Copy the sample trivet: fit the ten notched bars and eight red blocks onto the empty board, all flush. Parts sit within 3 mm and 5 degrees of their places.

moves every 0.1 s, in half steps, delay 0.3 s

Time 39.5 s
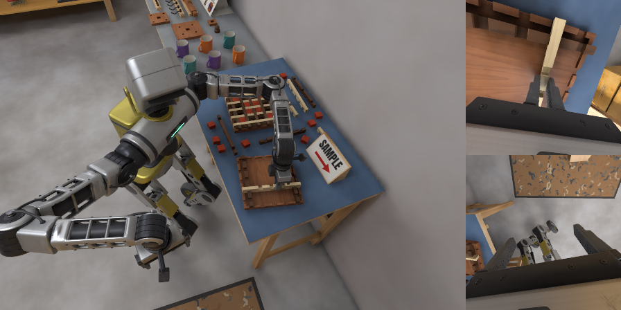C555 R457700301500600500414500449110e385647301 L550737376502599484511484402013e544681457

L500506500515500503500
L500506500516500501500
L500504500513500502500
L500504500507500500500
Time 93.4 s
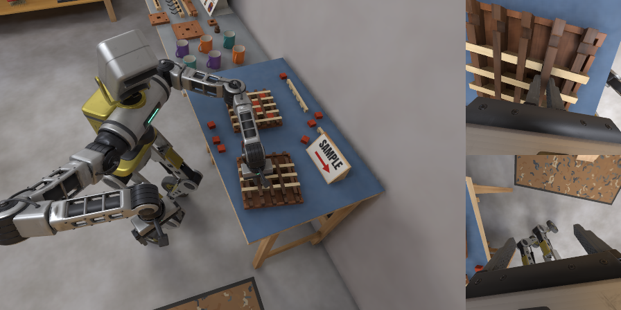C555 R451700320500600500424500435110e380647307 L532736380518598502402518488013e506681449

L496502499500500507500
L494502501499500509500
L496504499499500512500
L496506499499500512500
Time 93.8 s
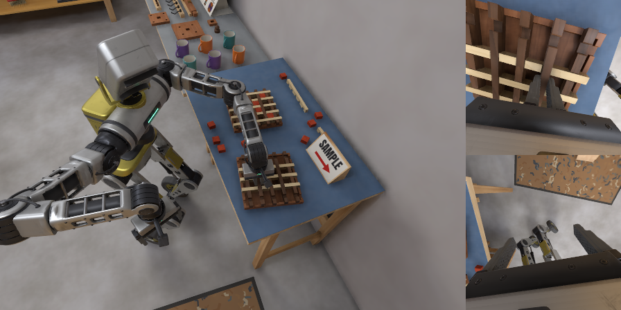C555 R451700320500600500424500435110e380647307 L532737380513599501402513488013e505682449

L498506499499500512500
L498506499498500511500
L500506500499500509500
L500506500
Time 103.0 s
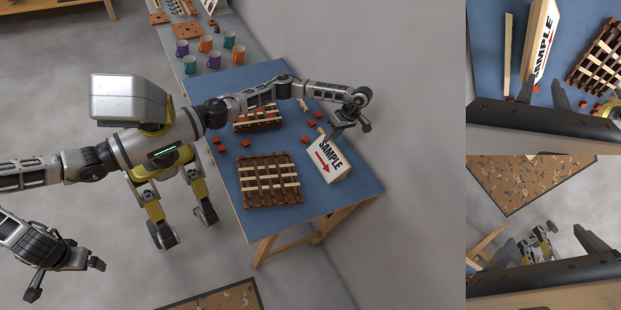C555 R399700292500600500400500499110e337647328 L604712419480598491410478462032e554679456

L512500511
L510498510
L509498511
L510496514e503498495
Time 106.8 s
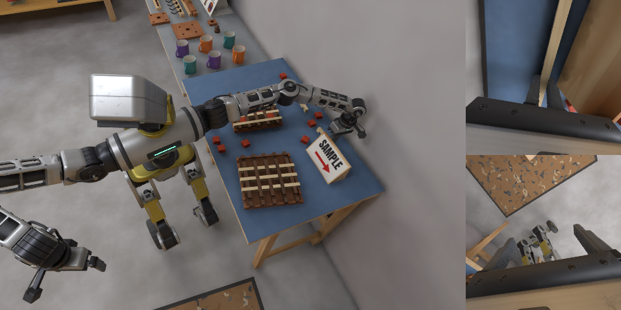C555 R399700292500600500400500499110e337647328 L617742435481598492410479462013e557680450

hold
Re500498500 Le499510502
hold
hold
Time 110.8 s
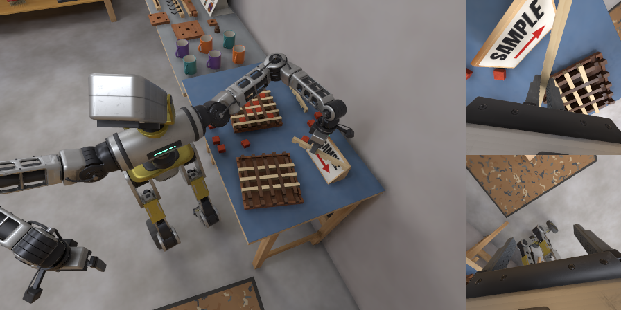C555 R399700292500600500400500499110e337647328 L583714403498600497444497417013e545662465

L427534433509464497500e548648416
L427532433509462497500e536632398
L427528430509464497500e526580399
L427528433510466500500e520532407
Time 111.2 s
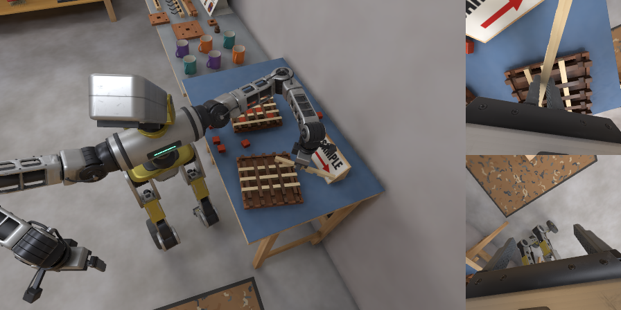C555 R399700292500600500400500499110e337647328 L567721388501600504467504406013e553676456

L433526439509468501500e513514417
L442524450507472500500e506512427
L453520458506478502500e503506442
L464514468504484501500e503498456
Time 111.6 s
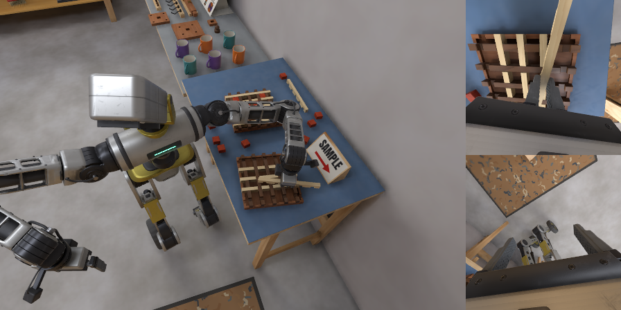C555 R399700292500600500400500499110e337647328 L552727374501599512493512401013e559695436

L476508479502488501500e502494472
L488504492
hold
L500500500500500500500
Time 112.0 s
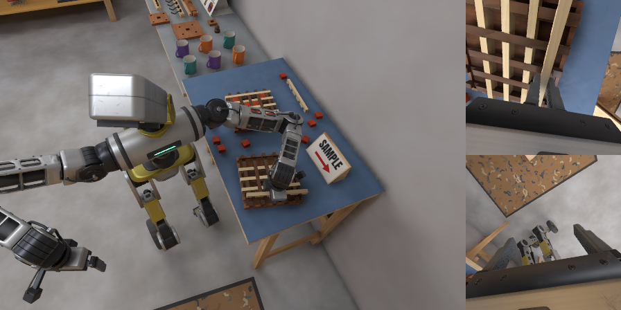C555 R399700292500600500400500499110e337647328 L541732365499599517509517402013e561697423

hold
hold
L500502500
L500506500
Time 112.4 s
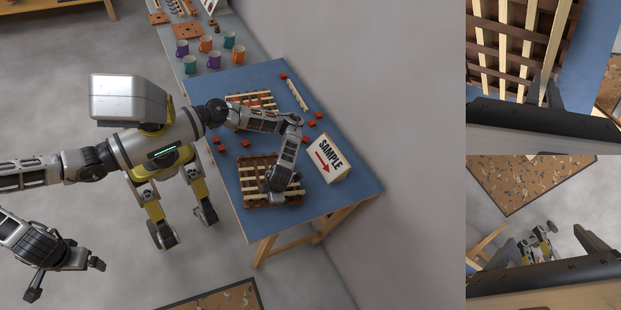C555 R399700292500600500400500499110e337647328 L540732364498599517512517402013e561696422

L498510499501500498500e502494501
L500510500e502492501
L500510500e502492504
L500512500e501496503
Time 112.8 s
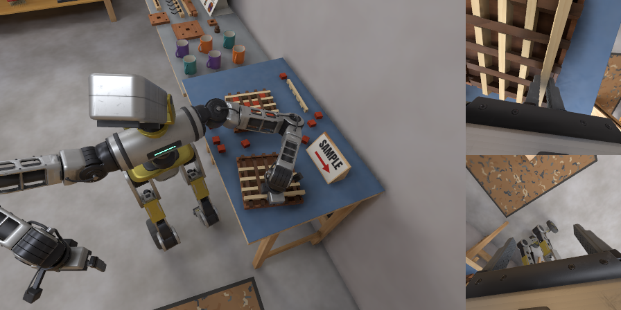C555 R399700292500600500400500499110e337647328 L540733364498599517512517402013e561697421

L500510500e501496503
L500508500e500496500
L499506497e502494501
Le503488499
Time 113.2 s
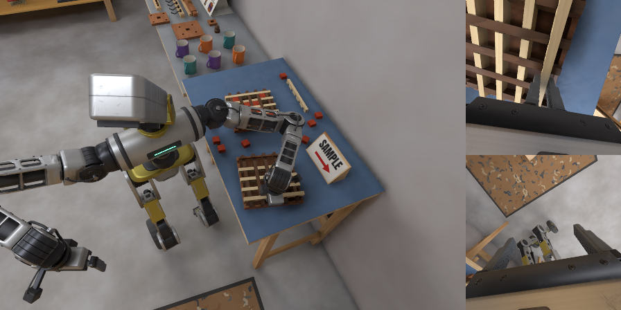C555 R399700292500600500400500499110e337647328 L539735364499598517512517402013e561695422

L501506498497500501500
L501506498493500500500
L499506497491500499500
L499502494493500500500
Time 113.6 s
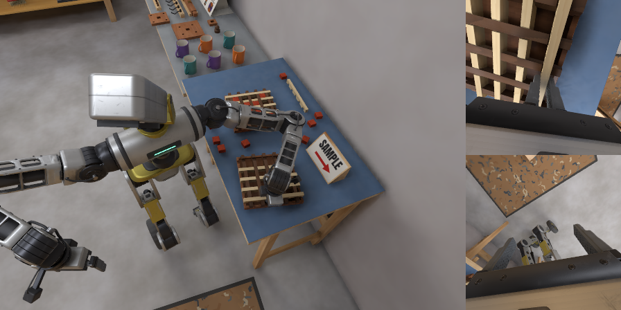C555 R399700292500600500400500499110e337647328 L539737363499598517512517402013e561693422

L502502494493500500500
L502504494489500498500
L501504496487500498500
L499504497488500499500
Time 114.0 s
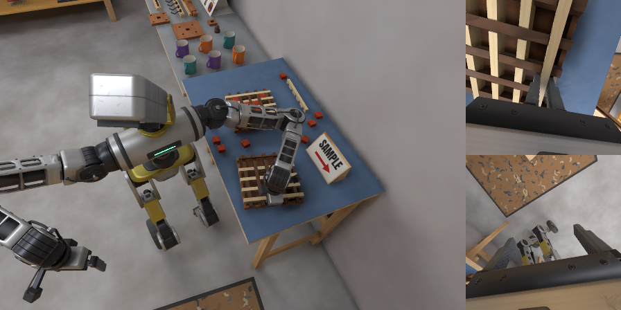C555 R399700292500600500400500499110e337647328 L539737363499599513512513402013e561693425

L498506499489500498500
L500506500489500498500
L500506500493500500500
L500506500496500499500
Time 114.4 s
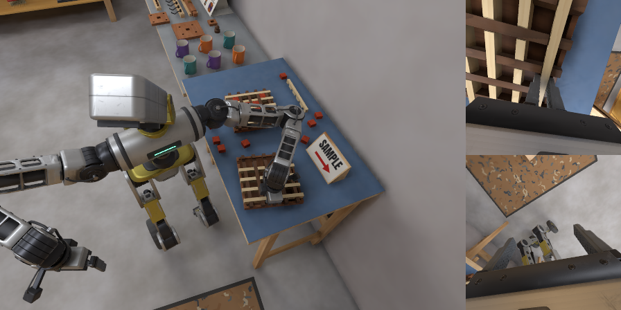C555 R399700292500600500400500499110e337647328 L540738363499600506512506401013e561692428

hold
L500504500500500500500
hold
hold
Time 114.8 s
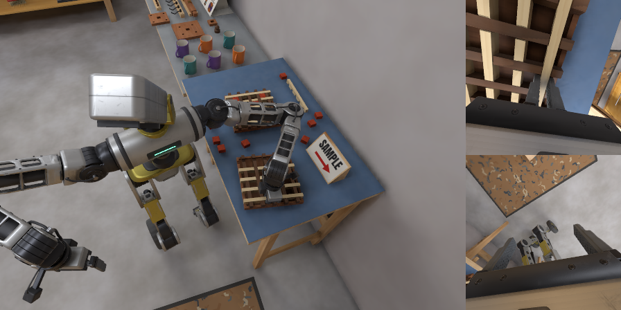C555 R399700292500600500400500499110e337647328 L539739363500600500512500401013e561692431

L500500500
hold
hold
hold
L500500500500500500519
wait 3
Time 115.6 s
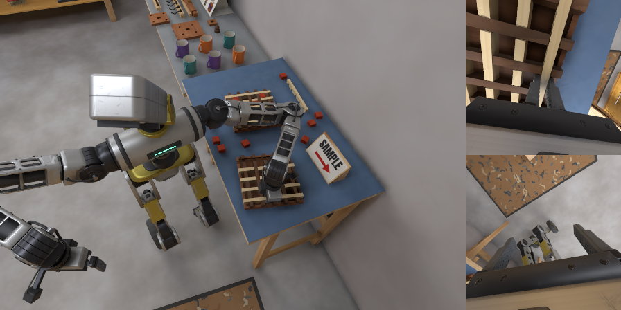C555 R399700292500600500400500499110e337647328 L539739363500600500512500401013e561692432

L500494500
L500478500
L502456504
L507434507500504500500
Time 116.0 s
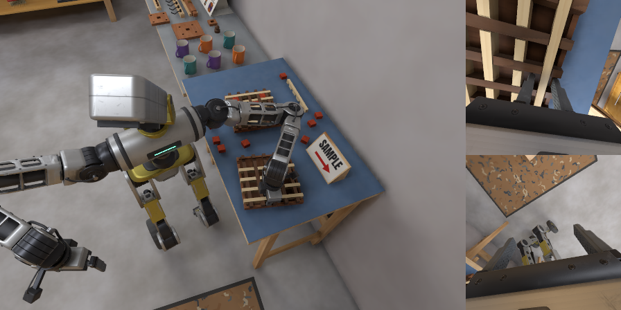C555 R399700292500600500400500499110e337647328 L539738363500600500512500401032e561692431

L519428515500512500500
L536446529500524500500
L551470542500534500500
L557490548502538501500
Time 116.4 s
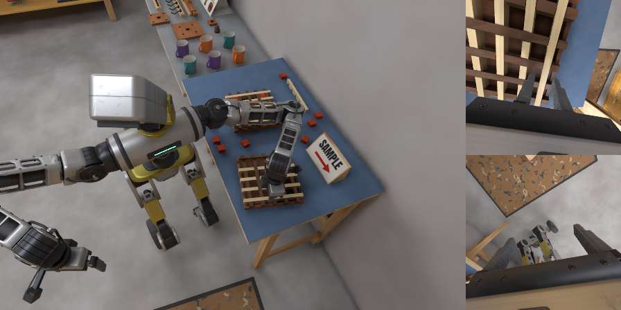C555 R399700292500600500400500499110e337647328 L541728364501600500510500401032e561689431

L558500547502538501500
L558504547500538500500
L558504547500538500500
L557502548500538500500
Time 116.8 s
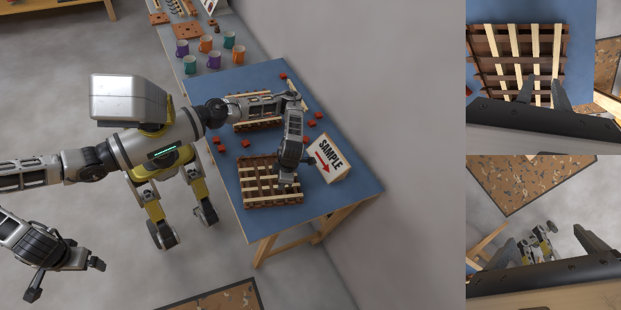C555 R399700292500600500400500499110e337647328 L553722374500600500482500402032e559684444

L556502546500538500500
L558502547501538498500
L556504546501536498500
L549508541500532500500
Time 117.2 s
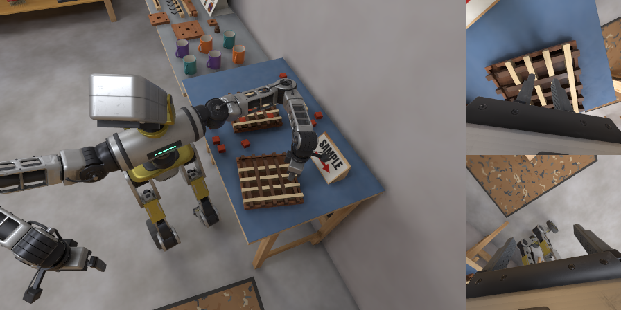C555 R399700292500600500400500499110e337647328 L563723383500600500459500409032e555681453

L542516534500528500500
L531526526500520500500
L519528515500512500500
L507516507498506499500
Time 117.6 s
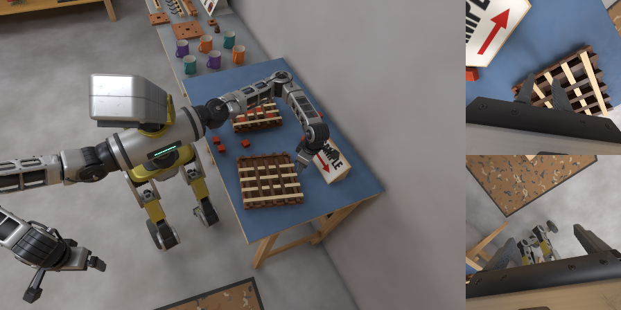C555 R399700292500600500400500499110e337647328 L575724392500600500438500422032e552677459

L503504502
L500500500
hold
hold
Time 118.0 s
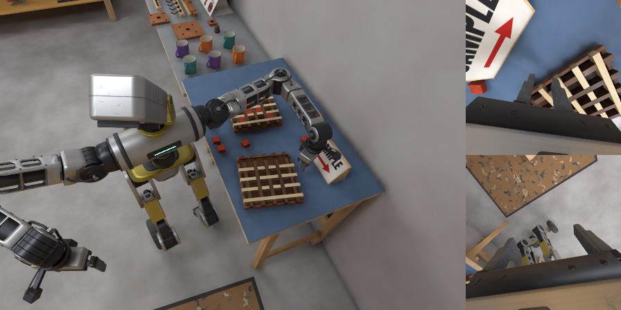C555 R399700292500600500400500499110e337647328 L578729395500600500431500427032e550676462

hold
B494500500
B482500500
B467500500
B454500500
B445500500
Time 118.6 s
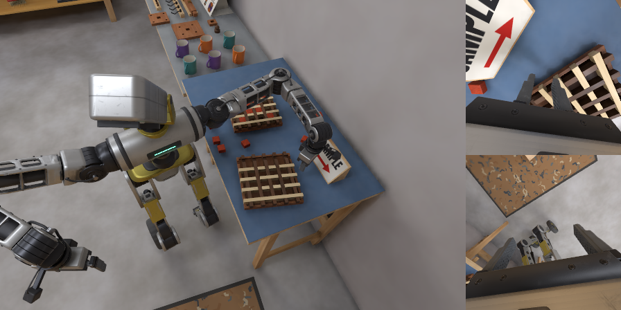C555 R399700292500600500400500499110e336647328 L578729395500600500431500427032e550676462

B441500500
B440500500
B444500500
B451500500
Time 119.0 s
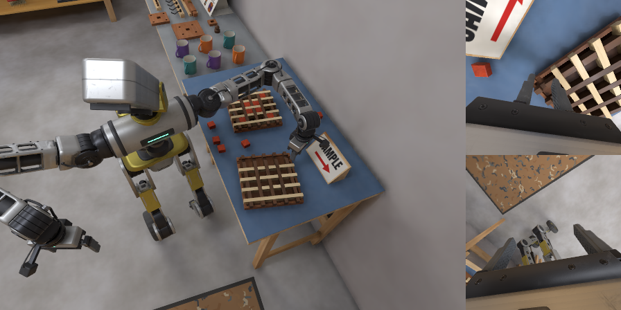C555 R390700308500600500400500499110e327647344 L569729411500600500432500427032e541676478

B463500500
B477500500
B492500501
B506500510
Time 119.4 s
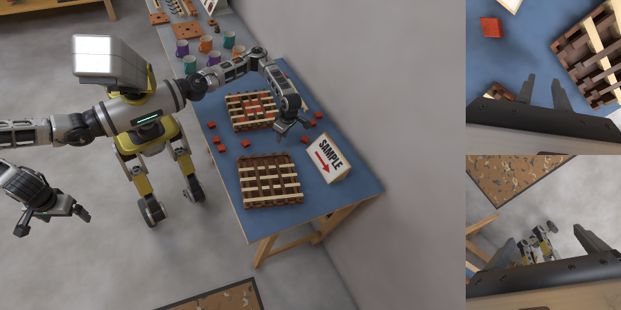C555 R378700329500600500400500499110e315647364 L556728432500600499432500427032e528676498

B517500526
L502502501 B526501544
R504500498 B532502557
B536502565
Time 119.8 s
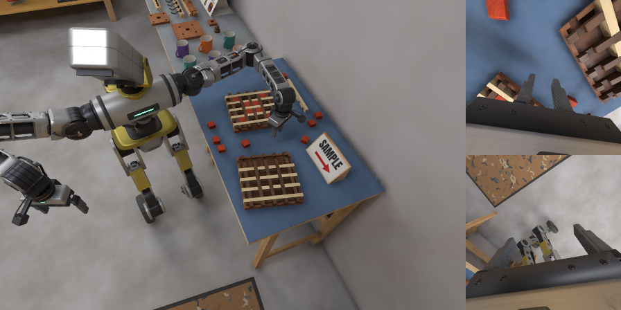C555 R376700333500600500400500498110e313647368 L554728438500600499432500426032e525676504

R503500499 B538502567
B537502564
B532502556
B524502544
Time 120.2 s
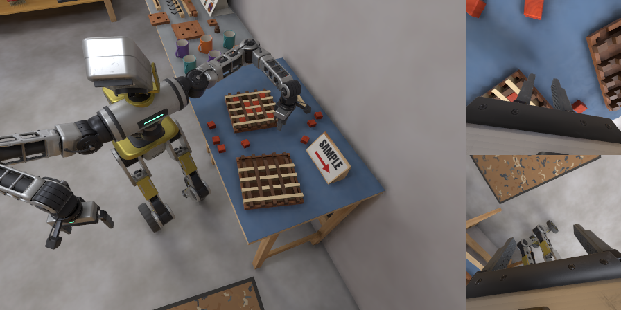C555 R402700318500600500401500483110e334647343 L561729450500600500444500417032e522676511

B514501527
R496500502
R494500501 L499498497
hold
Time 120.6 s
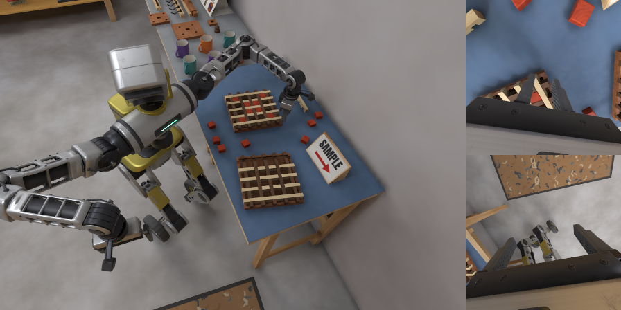C555 R433700307500600500406500466110e363646319 L566729465500600500460500408032e517676518

hold
hold
hold
L507500512500506500500
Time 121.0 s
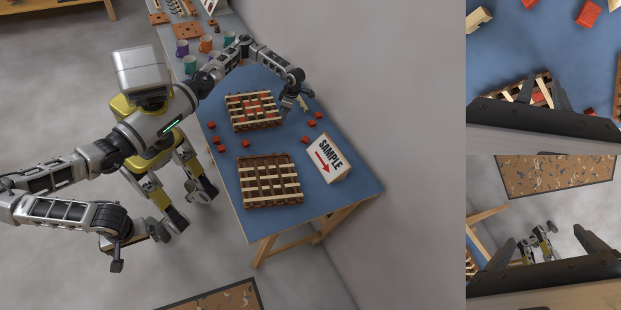C555 R433700307500600500406500465110e363647319 L566728465500600500461500408032e517676518

L516500526500514500500
L523500540500524500500
L528500551500530500500
L534500560500534500500
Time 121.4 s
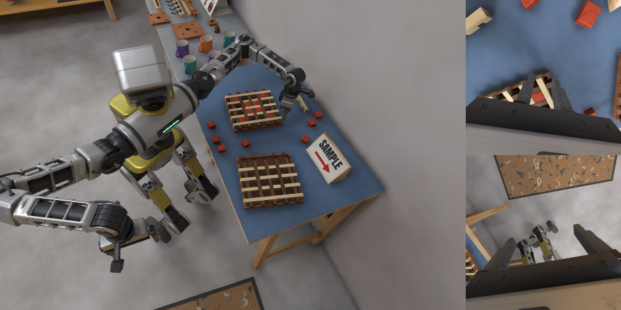C555 R434700307500600500406500465110e363647319 L567729467500600500458500409032e516676519

L536502564500536500500
L538502565500538500500
L540500566501538498500
L540500566501538498500
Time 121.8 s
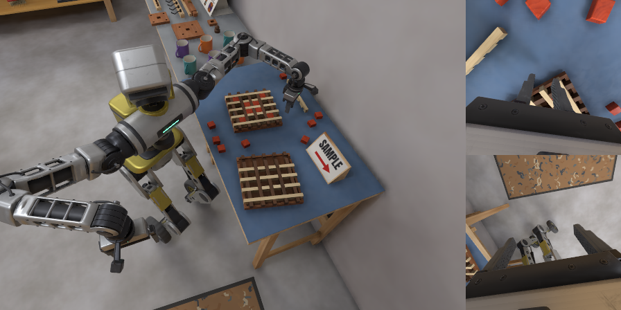C555 R434700307500600500406500465110e363647319 L573729476500600499441499419032e515675520

L538502565500538500500
L536506564502538501500
L536508561501538498500
L533510554501534498500
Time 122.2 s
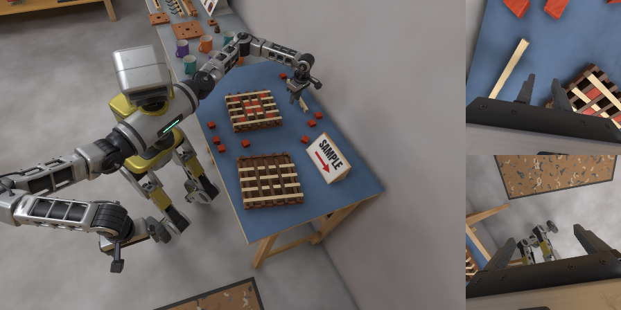C555 R434700307500600500406500465110e363647319 L582729492500600499419500441032e516675519

L527512545501528498500
L521518534500520500500
L513520523500514500500
L507514512
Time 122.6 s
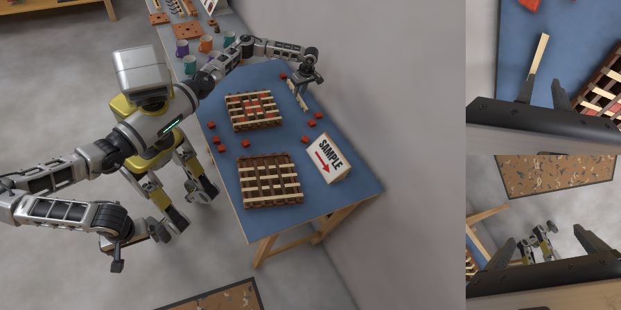C555 R434700307500600500406500465110e363647319 L589730503500600499408500461032e518676518

hold
hold
hold
L500518500
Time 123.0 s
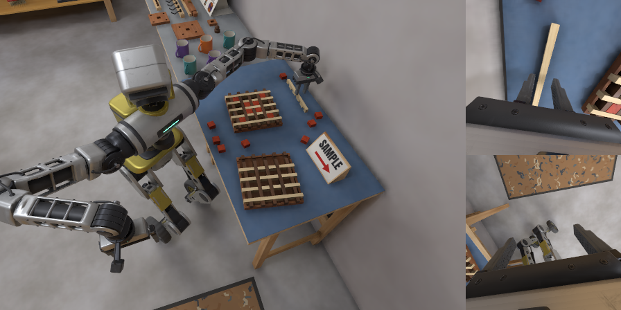C555 R434700307500600500406500465110e363647319 L592734508500600499404499472032e520678516

L500536500501500498500
L501542498
L500534500
L500520500
hold
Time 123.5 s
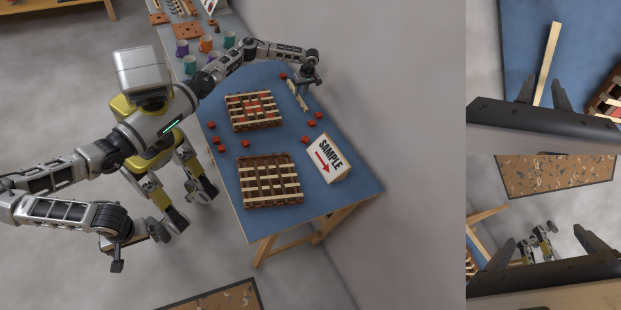C555 R434700307500600500406500465110e363647319 L592739508500600500404500472032e520678516

hold
hold
L500500500500500500468
hold
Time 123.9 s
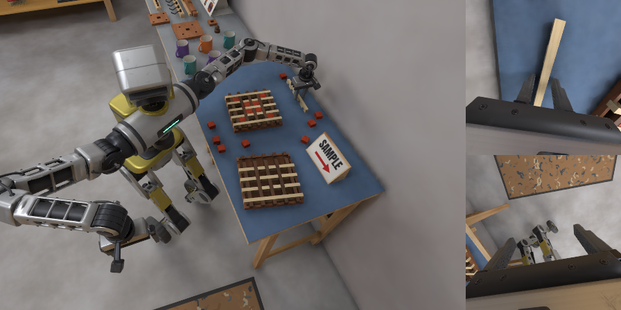C555 R434700307500600500406500465110e363647319 L592742508500600500404500471032e520679516

hold
hold
L499488497
L497470491502496501500
L486458474501488503500
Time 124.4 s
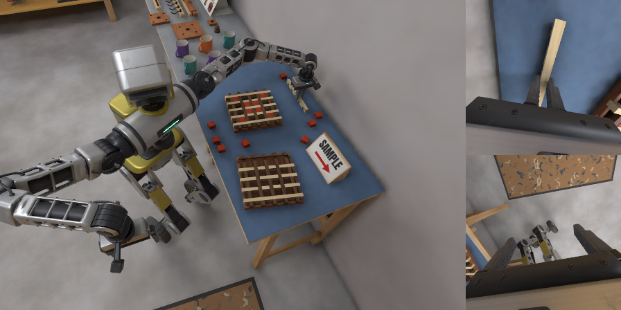C555 R434700307500600500406500465110e363647319 L592742508500600500404500471013e520679516

L473454448499478502500
L463460426498470503500
L458470413497466505500
L456482409497462505500
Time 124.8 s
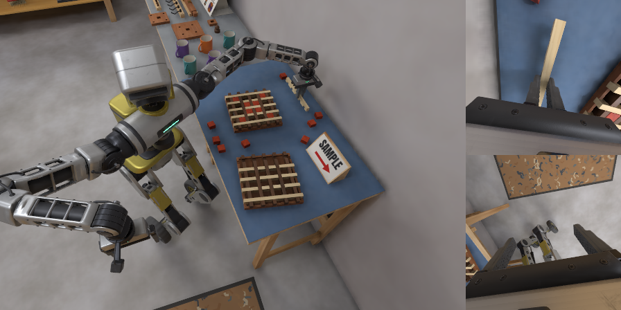C555 R434700307500600500406500465110e363647319 L590736504499600500406500466013e520678516

L455488406497460505500
L453494405497460505500
L455496403497462505500
L456496405495462504500
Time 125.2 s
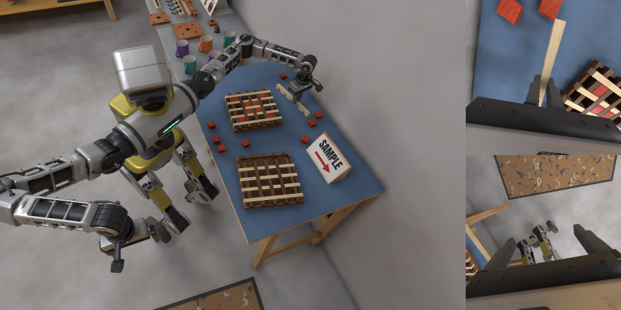C555 R434700307500600500406500465110e363647319 L581730486497600498418497443013e517675518

L455496406495462504500
L455496406495460504500
L455496406495460504500
L456496405496460502500
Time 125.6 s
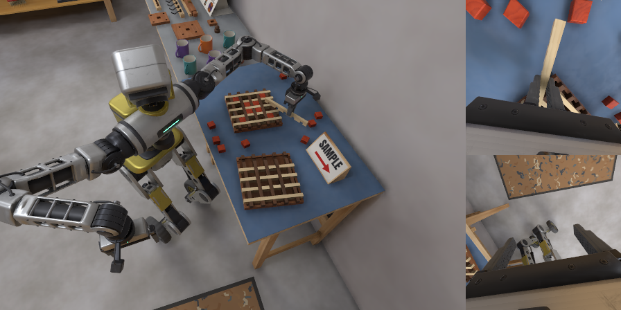C555 R434700307500600500406500465110e363647319 L571729466496600495438493422013e519677517

L456496405496462502500
L456496405494462501500e535522463
L458498406494460501500e538516458
L457500407494460501500e537520453
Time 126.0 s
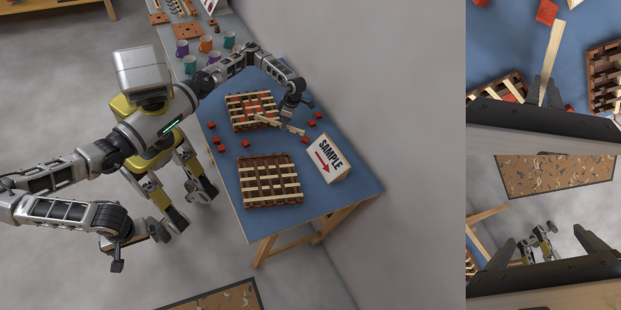C555 R434700307500600500406500465110e363647319 L561728443496599490466489407013e526683510

L458500409494462501500
L462504418494466501500
L468508430494470501500
L476514447497476501500
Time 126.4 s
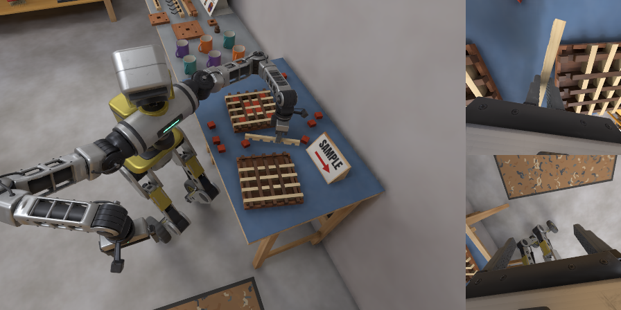C555 R434700307500600500406500465110e363647319 L552728426499599486490486401013e532686503

L483520464497484501500
L490518479
L496508492500496500500
hold
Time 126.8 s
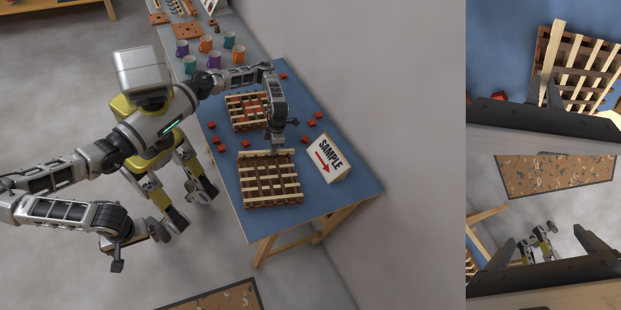C555 R434700307500600500406500465110e363647319 L546730412502599484510484402013e538691492

L500500500500500500500
L500500500
L500502500
L500506500
L500510500
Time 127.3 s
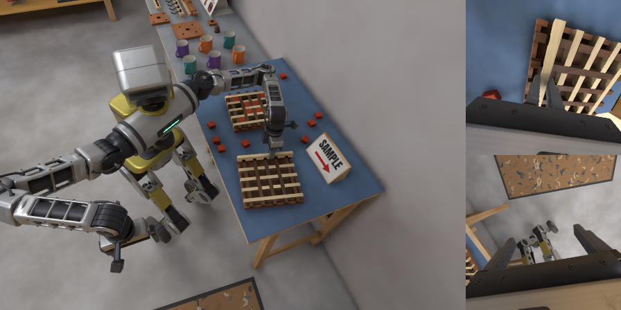C555 R434700307500600500406500465110e363647319 L545732410502599483512483402013e539692490

L502512501498500499500
L502512501
L500512500
L500510500
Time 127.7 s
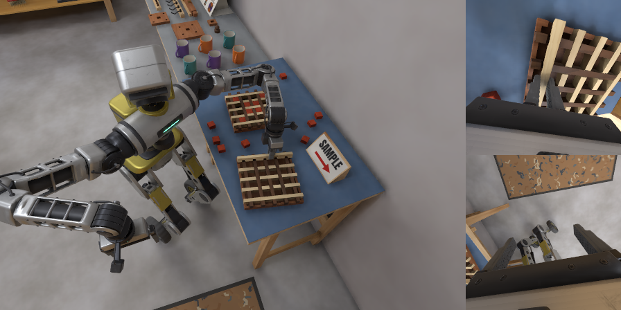C555 R434700307500600500406500465110e363647319 L545734410502598483512483402013e539692490

L500508500
L499504502
L501504503
L499506502504500501500
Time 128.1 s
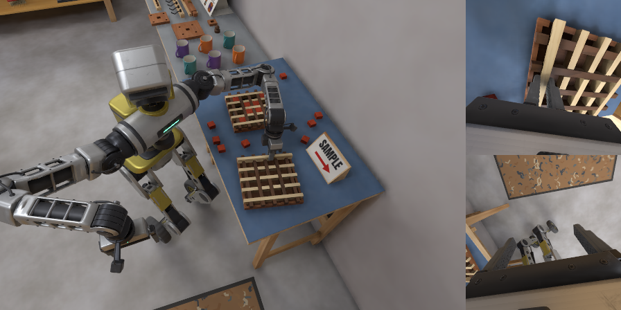C555 R434700307500600500406500465110e363647319 L545736410503598483512482402013e539693491

L500506500506500502500
L501504503507500500500
L501502506507500500500
L499502504509500501500
